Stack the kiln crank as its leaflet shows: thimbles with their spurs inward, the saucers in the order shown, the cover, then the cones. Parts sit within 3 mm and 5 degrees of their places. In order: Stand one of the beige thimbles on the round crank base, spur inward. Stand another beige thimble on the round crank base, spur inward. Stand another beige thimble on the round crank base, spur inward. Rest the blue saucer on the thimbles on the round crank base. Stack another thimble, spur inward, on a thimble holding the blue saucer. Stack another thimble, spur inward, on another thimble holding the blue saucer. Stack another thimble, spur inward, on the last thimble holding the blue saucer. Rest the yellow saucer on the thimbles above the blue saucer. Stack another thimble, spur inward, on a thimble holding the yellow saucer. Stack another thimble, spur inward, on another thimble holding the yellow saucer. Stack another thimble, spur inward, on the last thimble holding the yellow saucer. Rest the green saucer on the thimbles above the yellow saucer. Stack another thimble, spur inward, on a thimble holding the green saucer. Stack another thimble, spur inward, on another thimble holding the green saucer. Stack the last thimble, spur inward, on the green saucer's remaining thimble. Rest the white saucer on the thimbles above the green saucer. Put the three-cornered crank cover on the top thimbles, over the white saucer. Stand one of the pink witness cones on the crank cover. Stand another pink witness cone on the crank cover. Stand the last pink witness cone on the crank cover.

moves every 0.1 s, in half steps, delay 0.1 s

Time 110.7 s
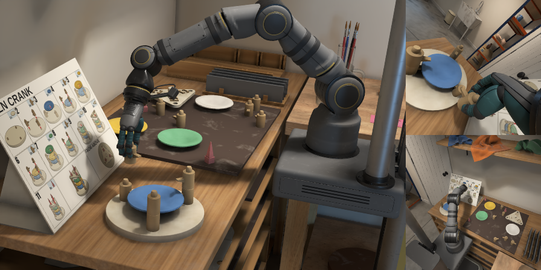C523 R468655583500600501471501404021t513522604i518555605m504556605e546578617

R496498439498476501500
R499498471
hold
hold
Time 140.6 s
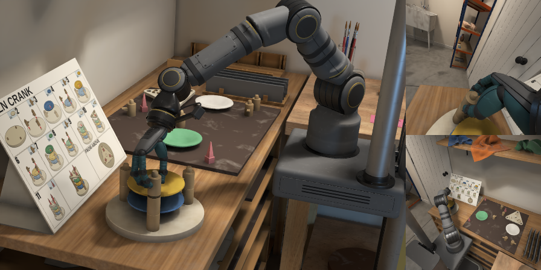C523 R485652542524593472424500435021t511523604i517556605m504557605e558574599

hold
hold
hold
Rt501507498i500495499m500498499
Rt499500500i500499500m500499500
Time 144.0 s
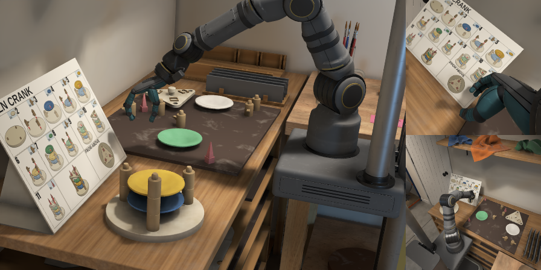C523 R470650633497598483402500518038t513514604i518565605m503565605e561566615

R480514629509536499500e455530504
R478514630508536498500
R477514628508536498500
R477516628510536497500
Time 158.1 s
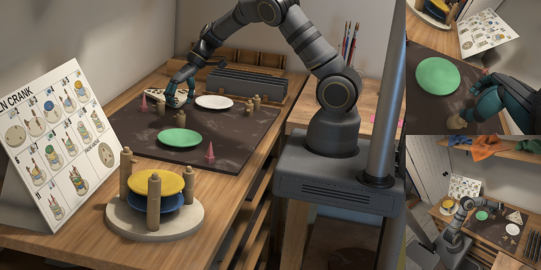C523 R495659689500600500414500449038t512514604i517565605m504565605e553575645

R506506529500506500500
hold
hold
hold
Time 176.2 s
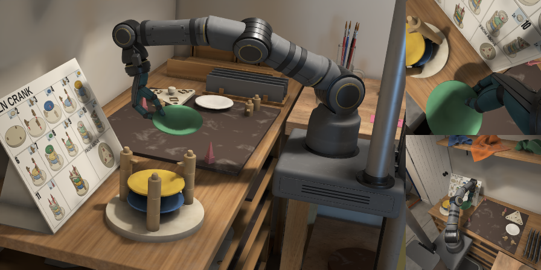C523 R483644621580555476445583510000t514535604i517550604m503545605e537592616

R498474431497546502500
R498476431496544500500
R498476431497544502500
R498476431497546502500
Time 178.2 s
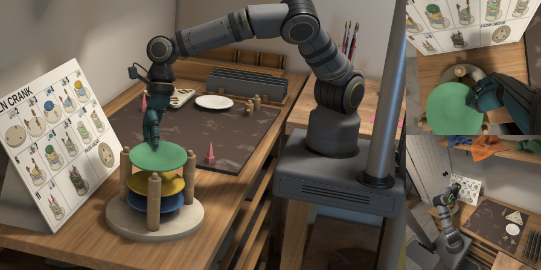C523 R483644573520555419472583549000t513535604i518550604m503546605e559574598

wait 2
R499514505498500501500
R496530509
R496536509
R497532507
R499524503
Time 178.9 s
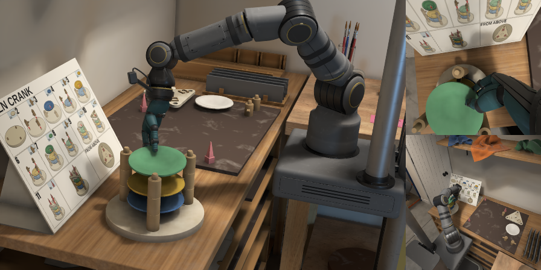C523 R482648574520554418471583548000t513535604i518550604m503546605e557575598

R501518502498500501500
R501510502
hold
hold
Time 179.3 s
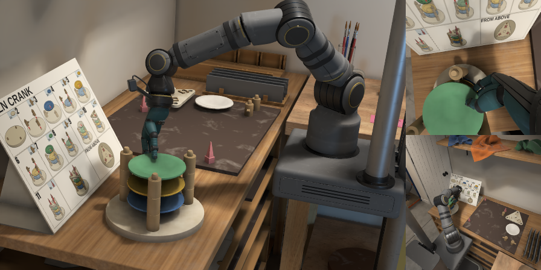C523 R482652574520554418471583548000t513535604i518550604m503546605e556576598

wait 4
Rt499507497i500498499m500496498
Rt499500500i500499500m500499500
Rt500499500i500501500m500501500
Rt500499500i500502500m500502500
Rt500498500i500503500m500503500
Rt500498500i500503500m500503500
Rt500490500i500507501m500508500
hold
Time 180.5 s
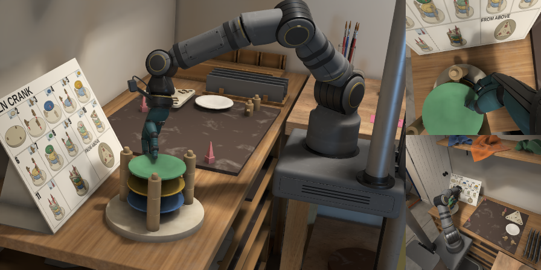C523 R482652574520554418471583548006t513532604i518553604m503549605e556576598

hold
Ri500500501m501502500
Rt500498500
Ri499498500
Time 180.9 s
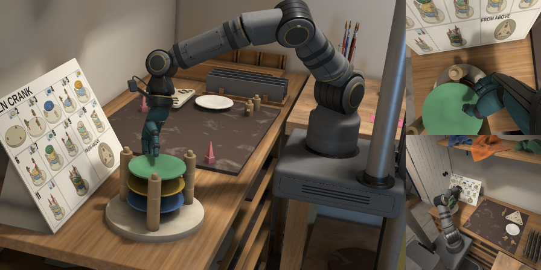C523 R482652574520554418471583548021t513523604i518558605m504556605e556576598

hold
Ri500499500
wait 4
R497500511
R496500521
R493498530
R491498536
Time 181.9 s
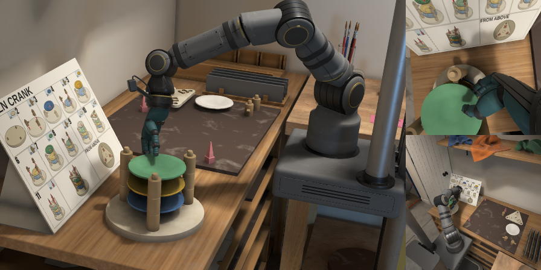C523 R482652575519554418471583548021t513522604i518556605m504556605e556576598

R492498533
R494496529
R495476519
R498452515e508490502
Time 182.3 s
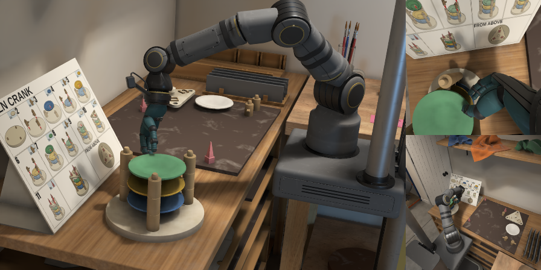C523 R481652581520554418471583548021t513522604i518556605m504556605e554576600

R498438527504502500500
R500440547508504502500t500497500i500503500m500503500
R500464577516506504500t500491500i500509500m500509500
R499488603520510506500
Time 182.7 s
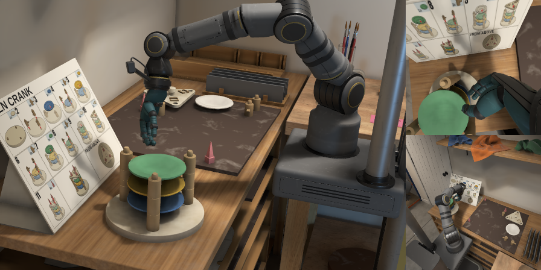C523 R480643585518556419472582550022t513522604i518557605m504557605e556574601

R499506622525510506500
R500512628526512505500
R500516631528512504500
R500516631529512506500e491506508
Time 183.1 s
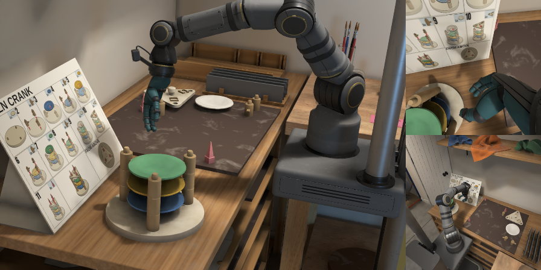C523 R480643605512567427472573562038t513514604i518565605m504565605e557572604

R499518629528512504500e485510507
R499516629528512504500e481512507
R499516629528512504500e476514510
R500518631530512503500
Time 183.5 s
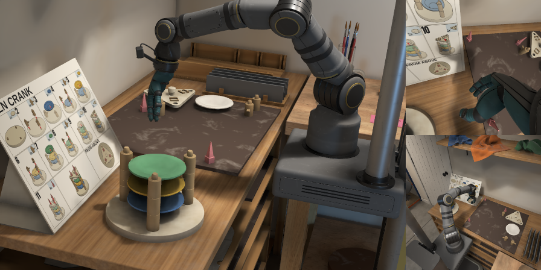C523 R479646628504579438475561576039t513514604i518565605m504565605e555573606

R499518629529512501500
R499518629529512501500
R499516629529512501500
R499518629529512501500
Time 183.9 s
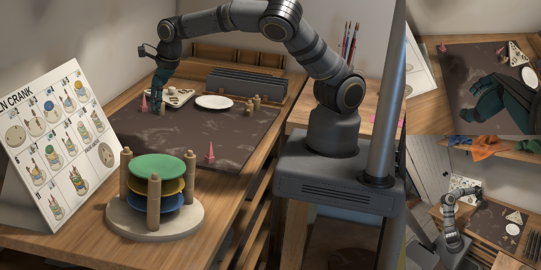C523 R479650652500588453481546587039t513514604i518565605m504565605e550577609

R499516629529512499500
R499518629528512497500
R499518629528512497500
R498520628528512497500e460556538
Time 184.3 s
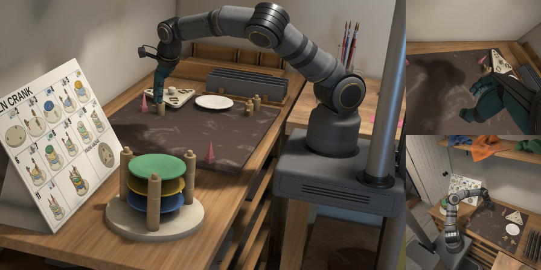C523 R479653675497595469488530594039t513514604i518565605m504565605e543583615

R498520628528512497500e460562543
R497520626528512497500
R497518623528512497500
R498516613526510496500
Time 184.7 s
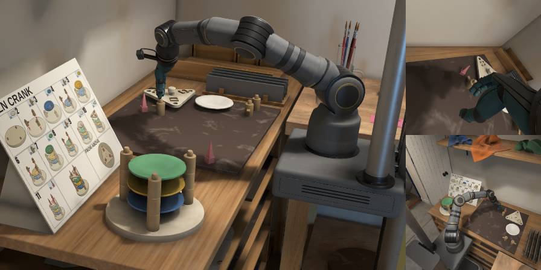C523 R478657699498599486495514599039t513514604i518565605m504565605e536593623

R499512587520508498500
R498508559513506499500
R500504531
hold
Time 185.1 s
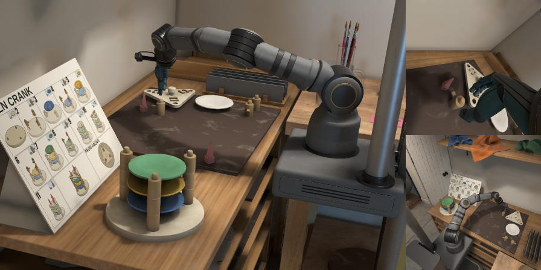C523 R478659716500600499501501600039t513514604i518565605m504565605e533603633

R499500503
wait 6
R502500499
hold
hold
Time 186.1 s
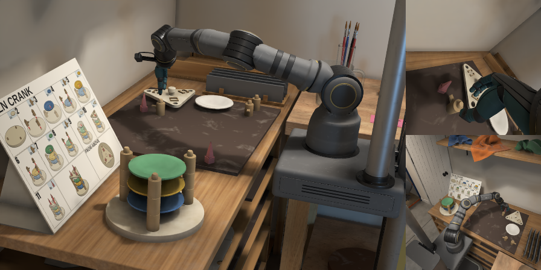C523 R478660717500600500502500600039t513514604i518565605m504565605e532603633

hold
R500522500500504500500
R500546500502508499500
R500566500
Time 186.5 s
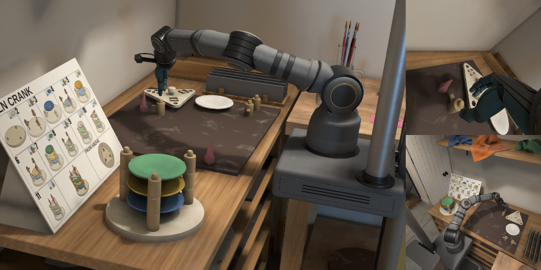C523 R478663717500600500504500600039t513514604i518565605m504565605e532605633

R501570502
R503556501
R503536501
hold
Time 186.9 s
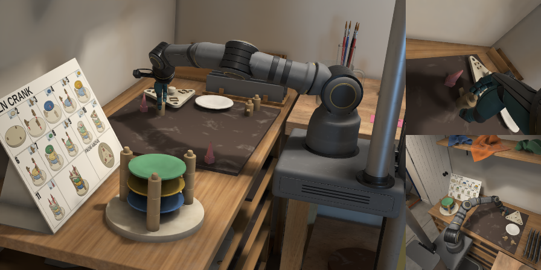C523 R478673717501600501505499600039t513514604i518565605m504565605e531609634

hold
hold
Rt500503500i500497500m500497500
Rt500509500i500492500m500492500
Rt500512500i500488500m500488500
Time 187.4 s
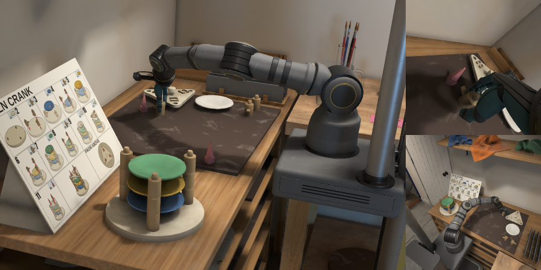C523 R478674717500600501505499600033t513516604i518562605m504562605e531610633

Rt500511500i500488500m500488500
Rt500501500i500499500m499500500
Rt501505498i499497498m500501499
Rt501512496i499494497m500500498
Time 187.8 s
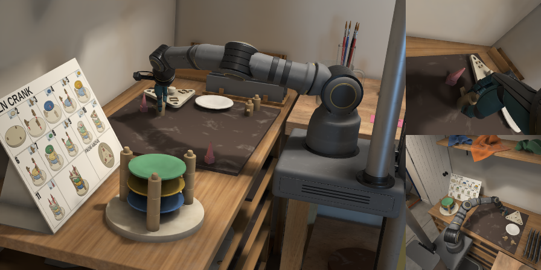C523 R478674717500600501505499600024t512520605i518557606m503556606e531610634

Rt502515496i499491497m500497498
Rt501513496
Rt501514496i499488497m500495498
Rm501495499
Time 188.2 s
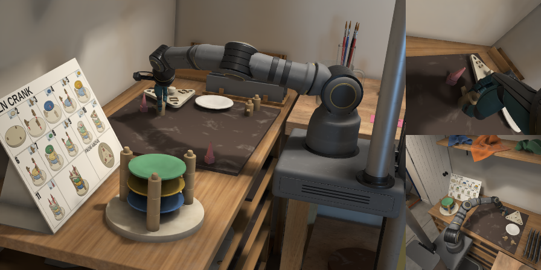C523 R478674717500600501505499600021t513523604i518557605m503557605e531610633

Ri500488497
hold
hold
R499472503498500501500
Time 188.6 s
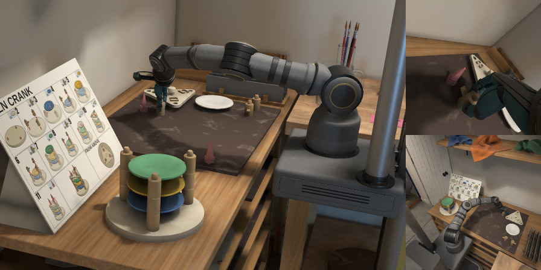C523 R478674717500600501505499600021t513523604i518557605m504556605e531610633

R500444500
R499416494498496501500
R500408481498488501500
R497418457500472500500e518434452
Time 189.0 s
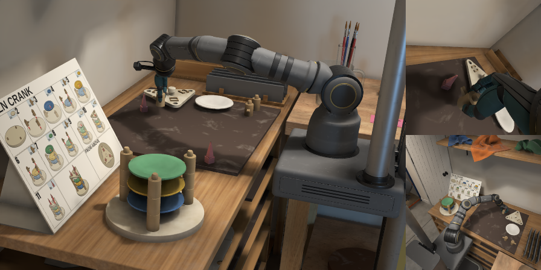C523 R478664716500600500504500600021t513523604i518557605m504556605e532606633

R497440429500456500500e524426432
R496462404500444500500
R496474393500436500500
R497480390500432500500
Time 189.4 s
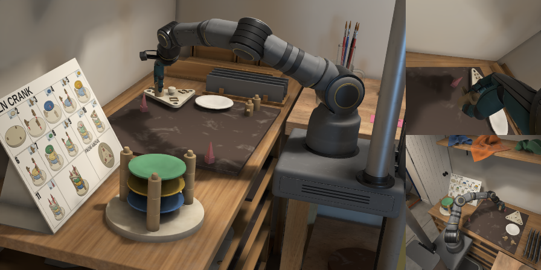C523 R477654703499600500477500597021t513523604i518557605m504556605e536593623

R496482388499432498500
R495482388499432498500
R494482389500432500500
R494482389500430500500
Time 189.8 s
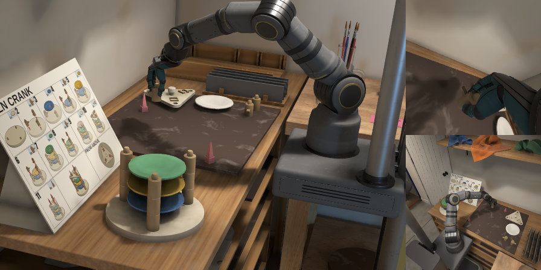C523 R476651681500600500435500576021t513523604i518557605m504556605e551574616

R494482389500430500500
R495480388499430498500
R494480389497432499500
R494480389498432501500
